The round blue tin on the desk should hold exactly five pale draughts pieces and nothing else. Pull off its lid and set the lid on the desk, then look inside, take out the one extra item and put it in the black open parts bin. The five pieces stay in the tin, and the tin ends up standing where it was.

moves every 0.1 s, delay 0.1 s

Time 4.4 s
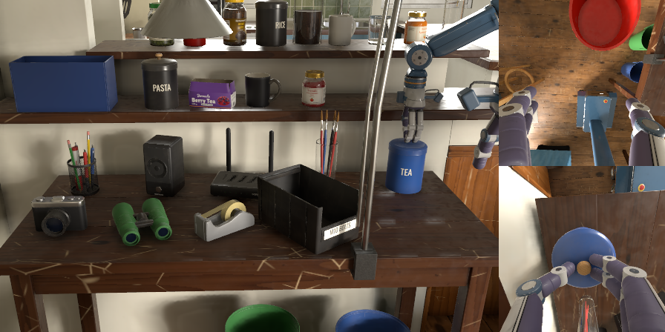C522 R613622614500600500503500400018t500483646i512518647m488517647e688526596 L584573418500600500497500600126t500575645i512426647m488426647e670509421

Rt500506500i500495500m500495500
Rt500503500i500499500m500495500
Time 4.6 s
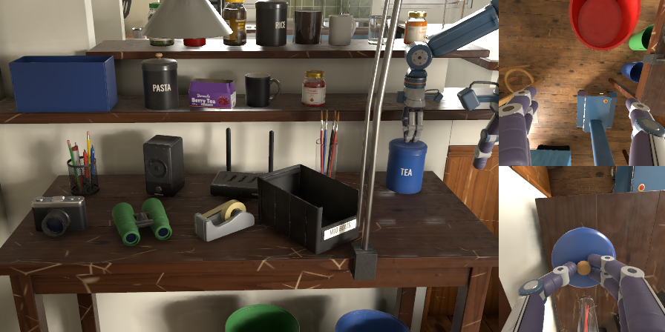C522 R613621614500600500503500400014t500485646i512516647m488516647e688526596 L584573418500600500497500600126t500575645i512426647m488426647e670509421

Rt500505498i500496499m500496499
Rt500512494i500491496m500491496
Rt500519491i500485494m500486494
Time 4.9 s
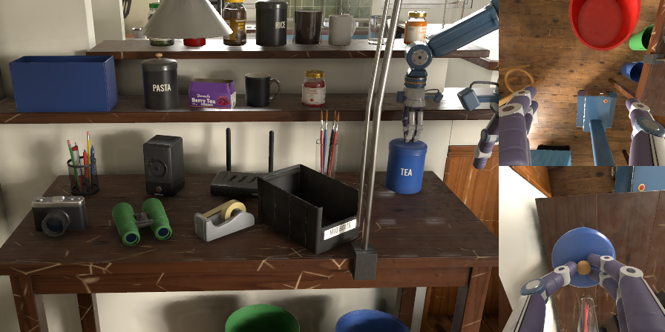C522 R613621613500600500503500400014t500485646i512516647m488515647e688526596 L584573418500600500497500600126t500575645i512426647m488426647e670509421

Rt500519490i500485493m500486493
Rt500519491i500485494m500485494
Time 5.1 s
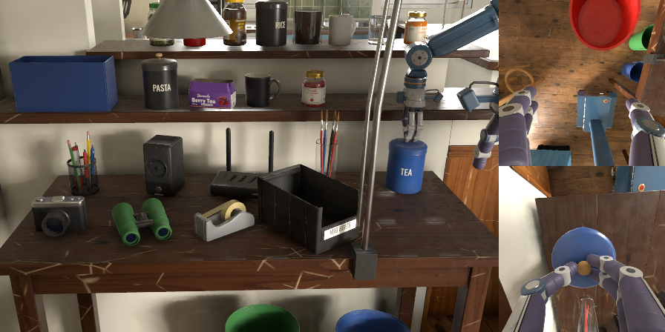C522 R613622614500600500503500400011t500486645i512514646m488514646e688526596 L584573418500600500497500600126t500575645i512426647m488426647e670509421

hold
R506495501
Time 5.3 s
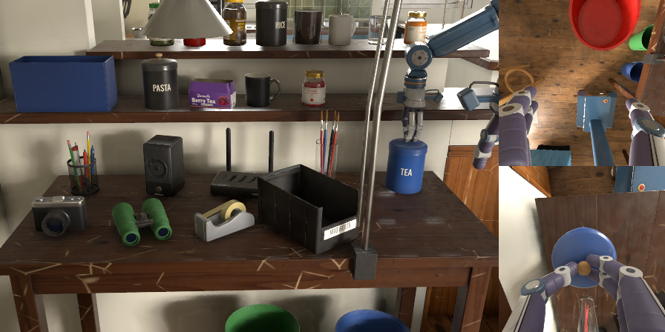C522 R613622614500600500503500400011t500487645i512514646m488514646e688526596 L584573418500600500497500600126t500575645i512426647m488426647e670509421

R506492501
R506488500
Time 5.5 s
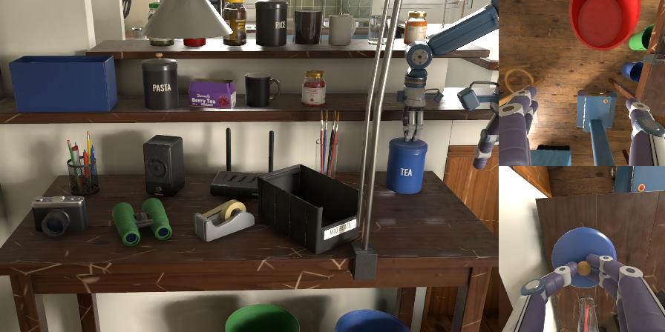C522 R614621614500600500503500400011t500487645i512514646m488514646e688525596 L584573418500600500497500600126t500575645i512426647m488426647e670509421

R506484500
R506484501
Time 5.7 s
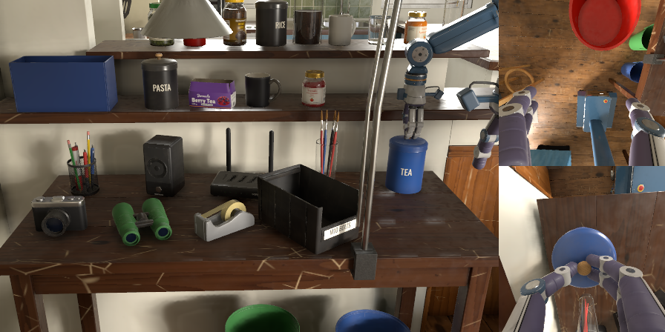C522 R614618613500600500503500400011t500487645i512514646m488514646e690524596 L584573418500600500497500600126t500575645i512426647m488426647e670509421

R506487501
R505491501
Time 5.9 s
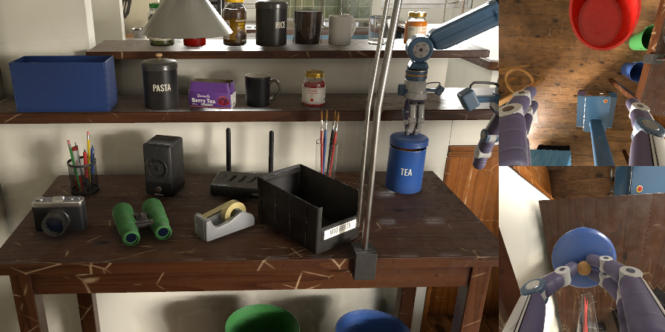C522 R614615613500600500503500400011t500487645i512514646m488514646e690524596 L584573418500600500497500600126t500575645i512426647m488426647e670509421

hold
hold
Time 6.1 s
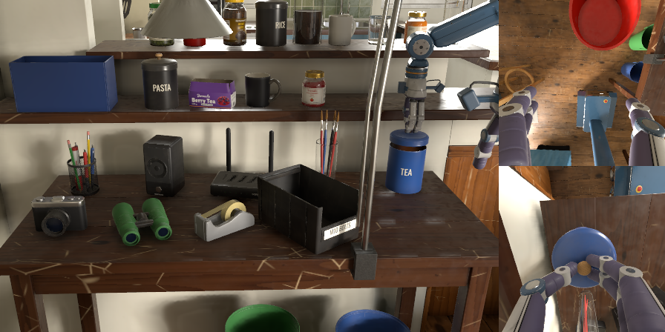C522 R613614614500600500503500400011t500487645i512514646m488514646e690523596 L584573418500600500497500600126t500575645i512426647m488426647e670509421

hold
R507499487
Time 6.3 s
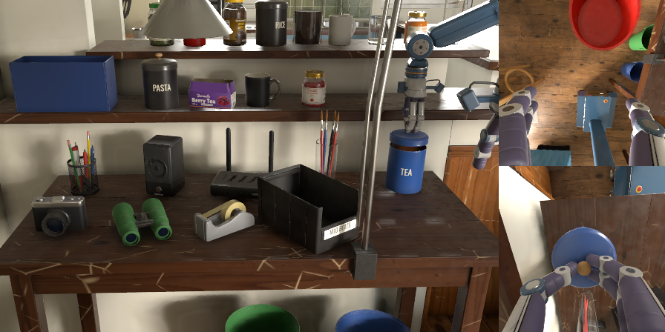C522 R613615614500600500503500400011t500487645i512514646m488514646e690523596 L584573418500600500497500600126t500575645i512426647m488426647e670509421

R508499472500500500500
R508498459
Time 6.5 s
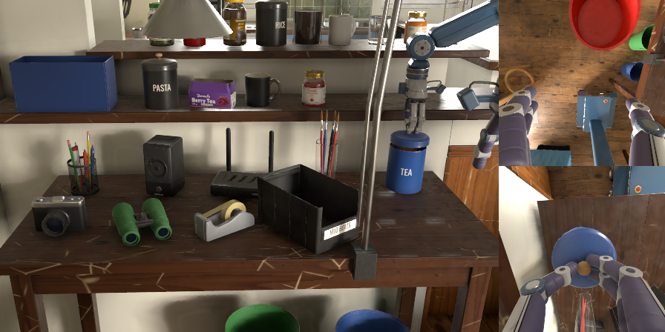C522 R614615608500600500503500400011t500487645i512514646m488514646e691521595 L584573418500600500497500600126t500575645i512426647m488426647e670509421

R507498453
R507499449
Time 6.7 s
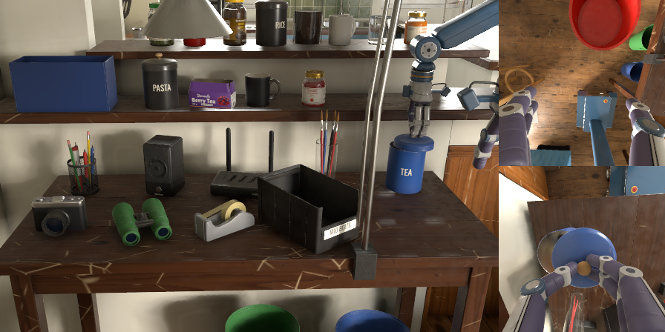C522 R614615598500600500503500400011t500487645i512514646m488514646e690518592 L584573418500600500497500600126t500575645i512426647m488426647e670509421

R507501449
R507510455
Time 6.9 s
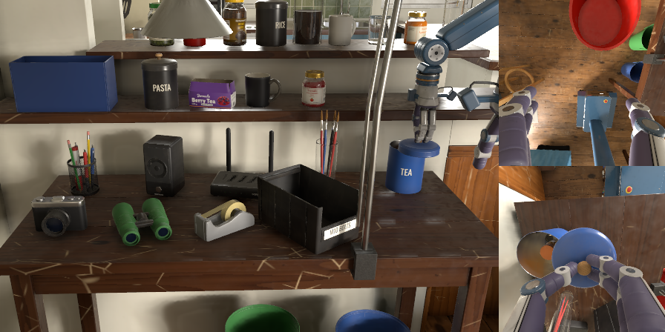C522 R614615589500600501503501400011t500487645i512514646m488514646e690516590 L584573418500600500497500600126t500575645i512426647m488426647e670509421

R506521465
R505532480
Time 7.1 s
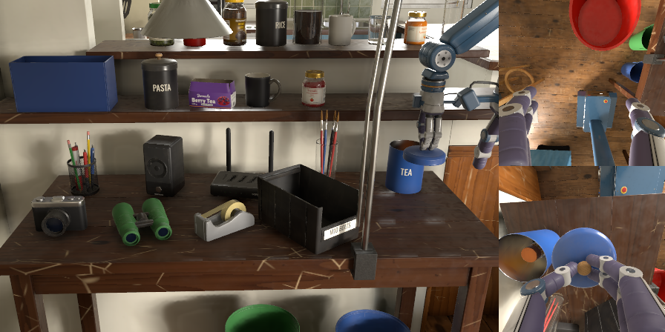C522 R615619578500600501503501400011t500487645i512514646m488514646e685512582 L584573418500600500497500600126t500575645i512426647m488426647e670509421

R504538494
R504537501
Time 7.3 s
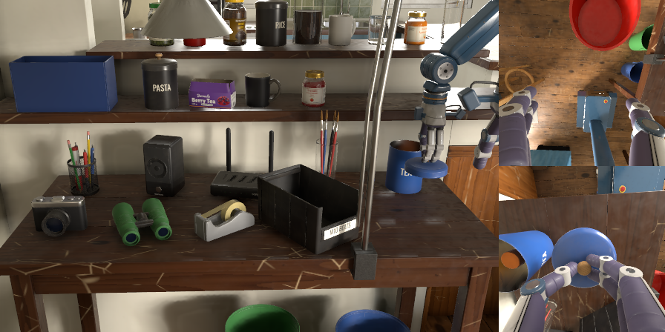C522 R615628576501600500503500400011t500487645i512514646m488514646e680514580 L584573418500600500497500600126t500575645i512426647m488426647e670509421

R504533502500500501500
R505530502
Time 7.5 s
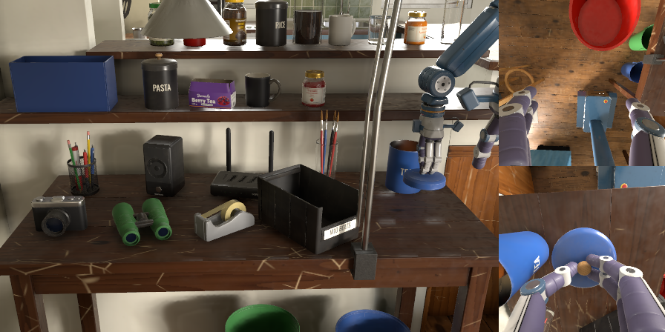C522 R615635576500600500503500400011t500487645i512514646m488514646e676518580 L584573418500600500497500600126t500575645i512426647m488426647e670509421

R505527502
R504524502
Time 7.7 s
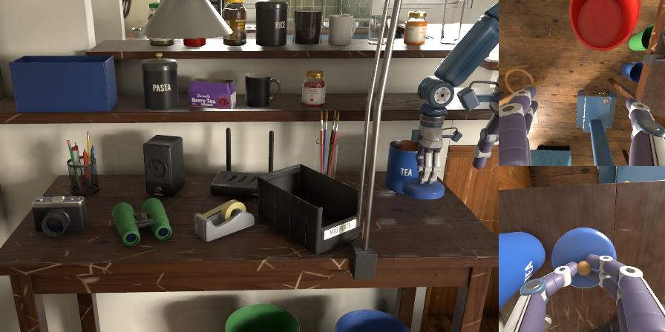C522 R615642576500600500503500400011t500487645i512514646m488514646e673521579 L584573418500600500497500600126t500575645i512426647m488426647e670509421

R504520502
R504516501
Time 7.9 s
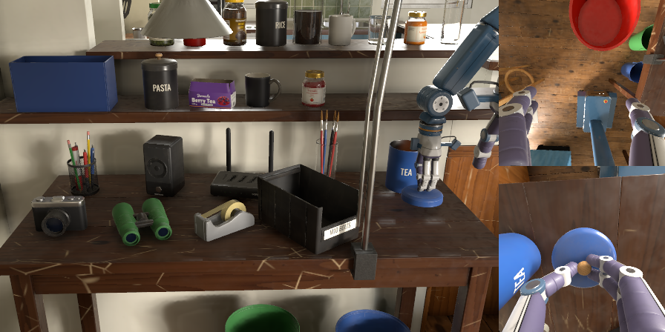C522 R615647577500600500503500400011t500487645i512514646m488514646e671524578 L584573418500600500497500600126t500575645i512426647m488426647e670509421

R504513501
R504510502
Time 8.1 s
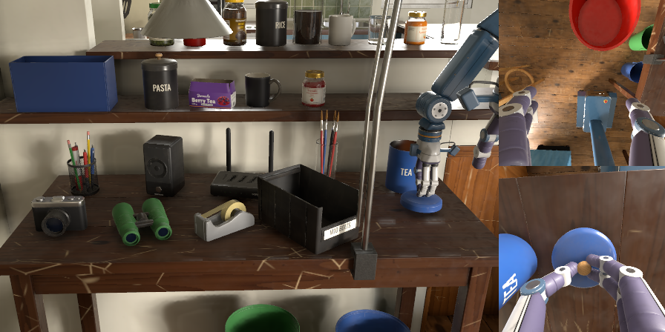C522 R615649576500600500503500400011t500487645i512514646m488514646e670525578 L584573418500600500497500600126t500575645i512426647m488426647e670509421

R504507502
hold
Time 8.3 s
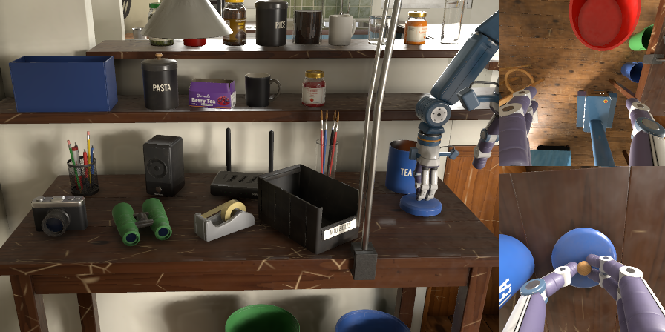C522 R615652576500600500503500400011t500487645i512514646m488514646e668527577 L584573418500600500497500600126t500575645i512426647m488426647e670509421

hold
hold
Rt500514494i500489496m500488496
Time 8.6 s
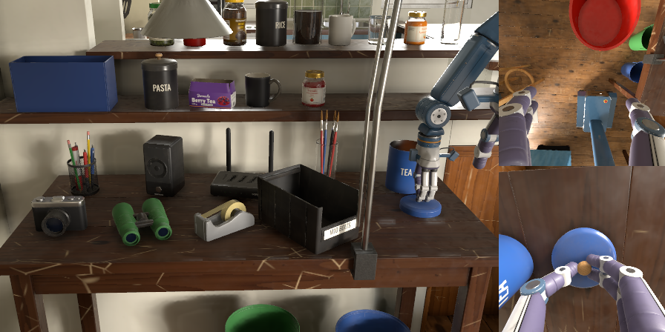C522 R615652576500600500503500400011t500487645i512514646m488514646e668527577 L584573418500600500497500600126t500575645i512426647m488426647e670509421

R504497502t500505498i500496499m500496499
Rt500499500i500501500m500501500
R505496502t500497500i500503500m500503500
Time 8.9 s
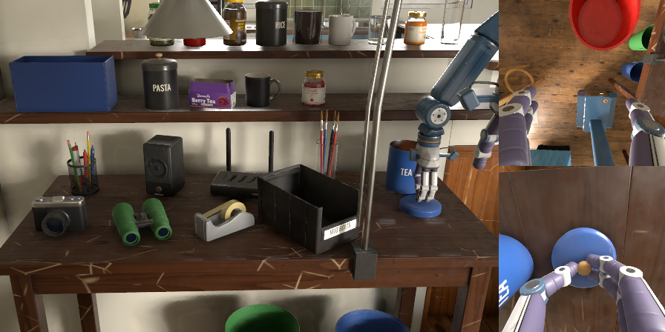C522 R615652576500600500503500400013t500485645i512515647m488515647e668527577 L584573418500600500497500600126t500575645i512426647m488426647e670509421

R505495501t500496500i500505500m500505500
R504492501t500488500i500511500m500511500
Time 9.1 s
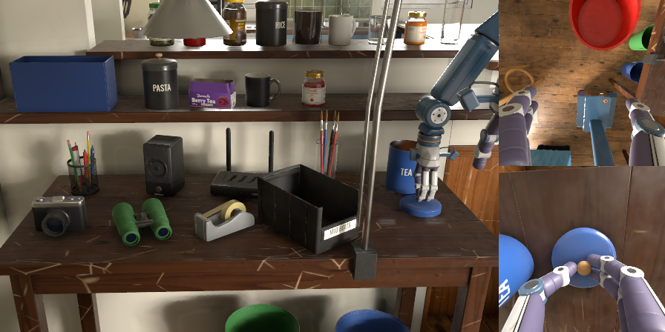C522 R615651576500600500503500400017t500484645i512517647m488517647e668527577 L584573418500600500497500600126t500575645i512426647m488426647e670509421

R504484502t500490500i500511500m500511500
R505475502i500506500m500506500
